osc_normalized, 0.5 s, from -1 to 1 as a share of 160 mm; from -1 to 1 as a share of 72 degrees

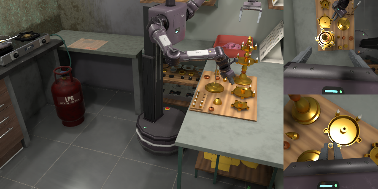R 597 -51 876, 28 41 -87, 83 -56 0, 15. L 570 206 1235, 6 -35 -93, -99 -17 0, 110. Base. Camera 1108 -1688 1763, -54 67 -51, 79 61 -4

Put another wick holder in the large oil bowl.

[0.070, 0.305, -0.137, 0.002, -0.001, 0.052, 0.99, 0.000, 0.006, -0.001, 0.000, 0.000, 0.000, -1.00, 0.000, 0.000, 0.000]
